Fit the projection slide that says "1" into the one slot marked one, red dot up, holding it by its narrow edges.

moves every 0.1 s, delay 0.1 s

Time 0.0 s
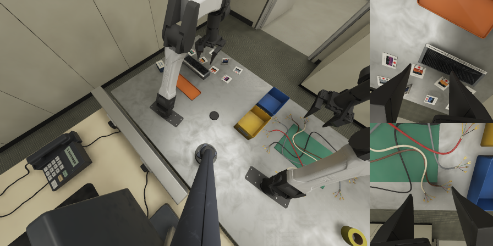C568 R646627300498600499421499561075 L529628389500600499421501561075

hold
L504501503501498500500
L510501507502495500500
L523502517505488499500
L541503527509480498500
L556505534511472496500
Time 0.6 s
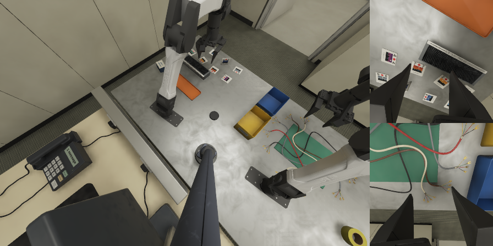C568 R646627300498600499421499561075 L533628393501600503416499554075

L565506536511468495500
L566508534511468493500
L563510529510470492500
L553513522507475493500
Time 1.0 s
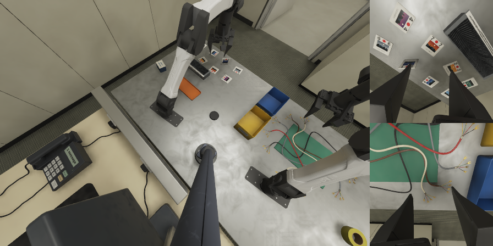C568 R646627300498600499421499561075 L555629405506598519402502520075

L543515516505481494500
L529516510503487496500
L515514503
L506510500
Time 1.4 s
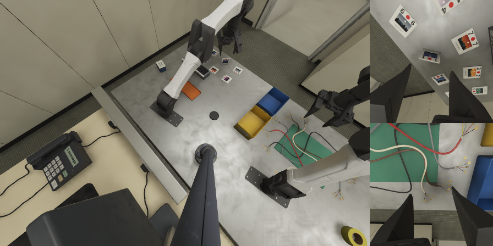C568 R646627300498600499421499561075 L569632412510596528401510499075

hold
L500506498499499502500
L498504496
hold
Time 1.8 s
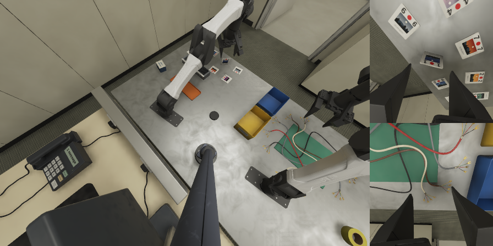C568 R646627300498600499421499561075 L570634412509596528401510497075

hold
L503491501502500498493
L504494503503501498500
L504502503502503500500
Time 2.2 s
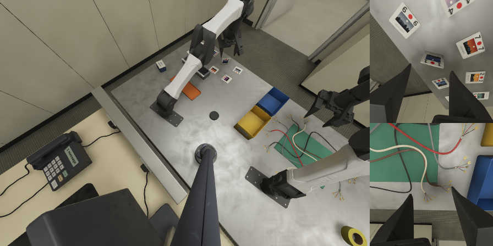C568 R646627300498600499421499561075 L569637411507597525400508497075

L503510504501503502500
L502518502499503503500
L500527500497502505500
L496530496496502506500
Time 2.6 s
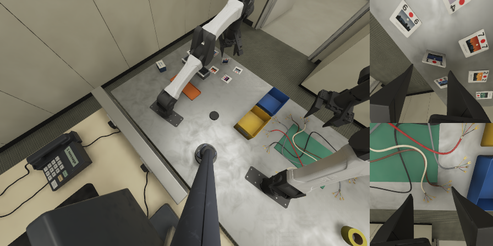C568 R646627300498600499421499561075 L570637413508596527400509499068

L497517497
L500504499500501501500
hold
hold
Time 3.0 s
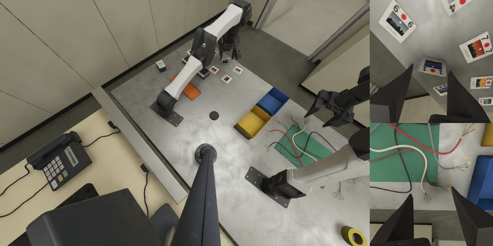C568 R646627300498600499421499561075 L569644412504597523400504500068

L500497499501501500478
hold
hold
hold
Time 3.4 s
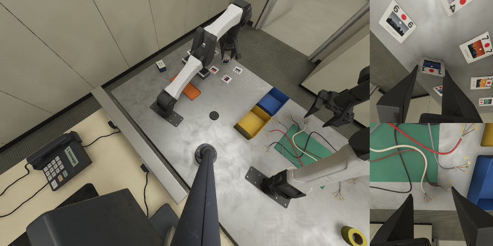C568 R646627300498600499421499561075 L569644412505597524400505500050

L500496500
L501489500502501499495
L499480500503500498500
L489467496502495498500
L478456490501488498500
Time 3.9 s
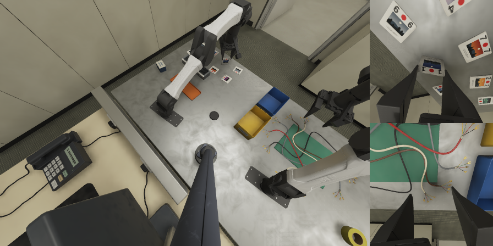C568 R646627300498600499421499561075 L569643412504597524400504500049

L464454481502480496500
L451460477505473493500
L442473471506469491500
L439484466506468491500
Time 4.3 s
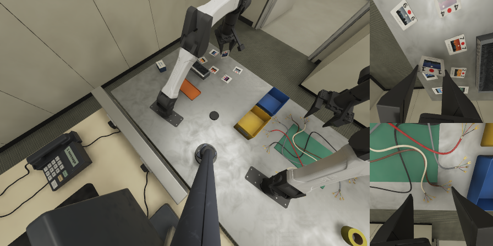C568 R646627300498600499421499561075 L557630405503596526403509477049

L443495464504470492500
L448500465503473493500
L459502472503478494500
L470504480503484495500
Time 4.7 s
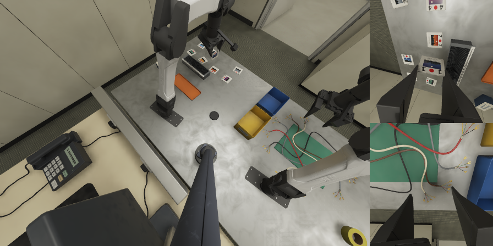C568 R646627300498600499421499561075 L539627393502595531418519447049

L482506489502490497500
L489505494502494498500
L494503498
hold
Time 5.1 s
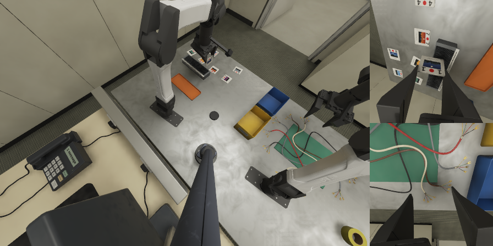C568 R646627300498600499421499561075 L533629389502594533425523439049

hold
hold
L497505498499499501500
L498509496498500502500
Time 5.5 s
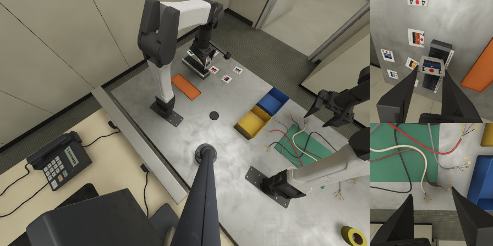C568 R646627300498600499421499561075 L533628389502594533425524438049

L498513494498500503500
L497517494497500504500
L499519494497500504500
L500520494497500504500
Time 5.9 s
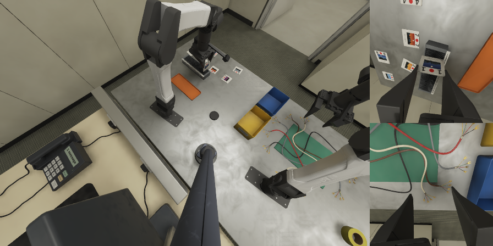C568 R646627300498600499421499561075 L533632387500595531424520438049

L500518495
L499515497
L499511498
L500509499
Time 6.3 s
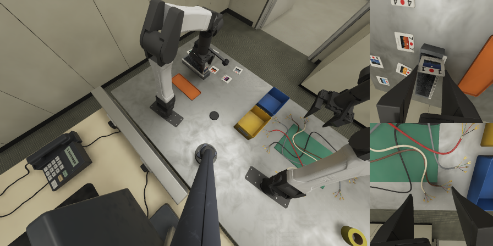C568 R646627300498600499421499561075 L533636386498596529424518438049

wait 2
L501503500
L502499502
L505496505502500499500
L507495507503500498500
L506498505502500499500
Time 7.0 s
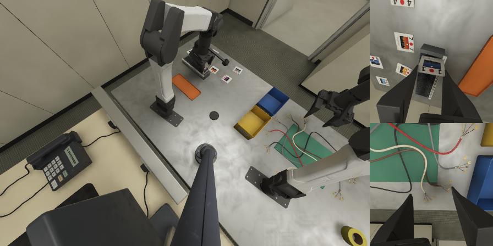C568 R646627300498600499421499561075 L533636386499595530424518438049

L503503501501500500500
L501504500
hold
hold
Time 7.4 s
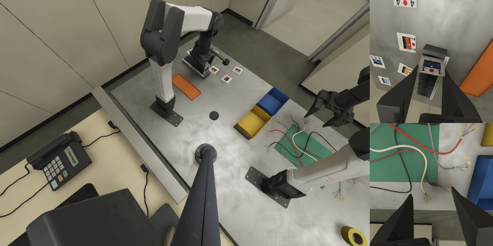C568 R646627300498600499421499561075 L534636387499595531424519438049

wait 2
L499503499500499500500
L500503500499498500500
L500503500
L500504500499499501500
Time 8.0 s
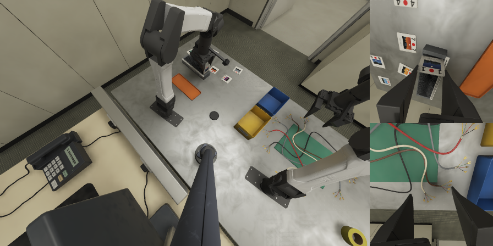C568 R646627300498600499421499561075 L533636387499595530425519437049

L500505500
L500506500
L499504498500501501500
L497502498501501500500
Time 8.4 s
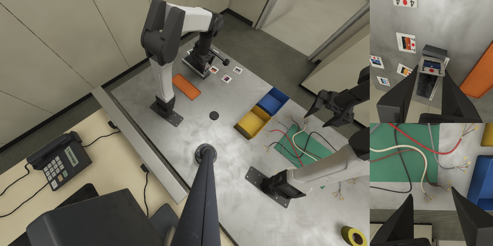C568 R646627300498600499421499561075 L534637387499595530424519437049

L498503498500501501500
L500503499499501502500
L501503501498501503500
L502505502497500504500
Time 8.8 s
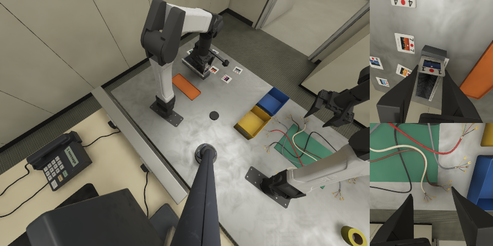C568 R646627300498600499421499561075 L533637387499595530424518438049

L503506503497500505500
L503507503497500505500
L503507503498501505500
L503507502498500504500
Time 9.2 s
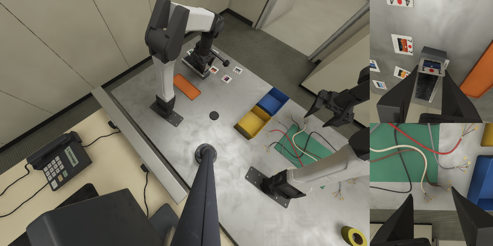C568 R646627300498600499421499561075 L534640387494596526423512437049

L503507502498500503500
L503507503499500503500
L504506503
L504506504
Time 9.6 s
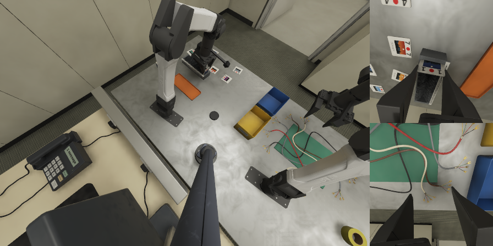C568 R646627300498600499421499561075 L534642388491597524423508437049

L503506503500500501500
L502506502
L501505501500500501500
L500507499
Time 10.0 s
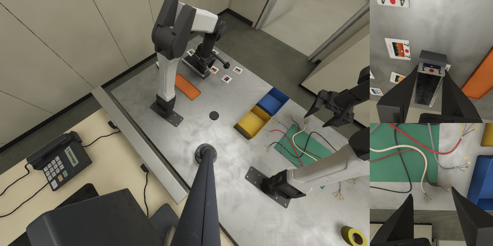C568 R646627300498600499421499561075 L535644388490597523422507437049

L499509498499500501500
L498509498
R500500500 L500500500500500500500
L501501500
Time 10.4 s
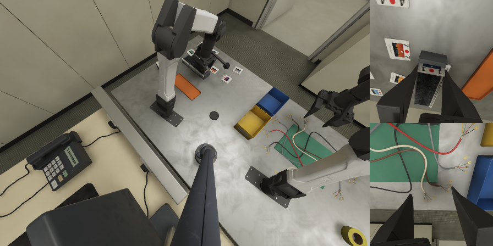C568 R646627300498600499421499561075 L535644388490597523423507437049

L501501500
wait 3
L501501501500500500515
hold
hold
L502501501
L502501501500500501506
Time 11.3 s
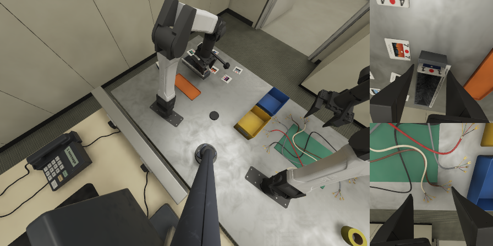C568 R646627300498600499421499561075 L535644388490597523423507437064

L502496501501500500500
L502488501501500499505
L501474501502500499500
L501458501
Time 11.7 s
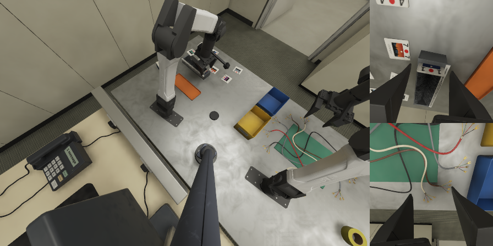C568 R646627300498600499421499561075 L534644388489597523423506437075

L501447501
L501444501
L501455501501500499500
L500471500500500500500
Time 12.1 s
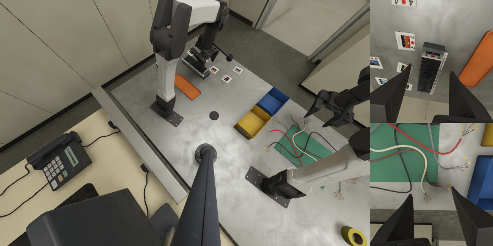C568 R646627300498600499421499561075 L535628388490597523423507437075

hold
hold
hold
L501498501500500500500
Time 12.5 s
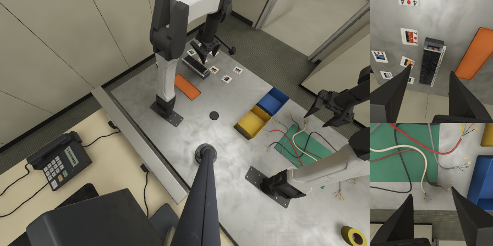C568 R646627300498600499421499561075 L534623388490597523423507437075

hold
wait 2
L501499501
hold
hold
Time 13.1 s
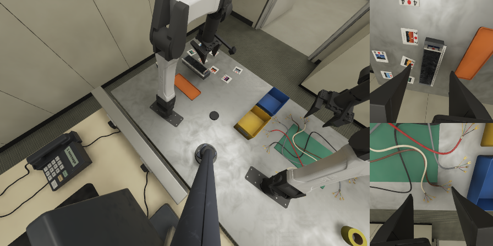C568 R646627300498600499421499561075 L534623388490597523423507437075

hold
hold
hold
hold
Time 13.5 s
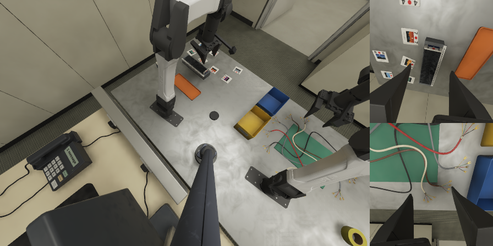C568 R646627300498600499421499561075 L534623388490597523423507437075

hold
hold
hold
hold
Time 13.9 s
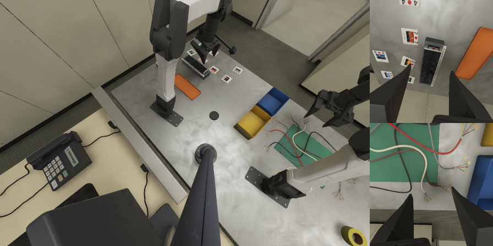C568 R646627300498600499421499561075 L534623388490597523423507437075

done
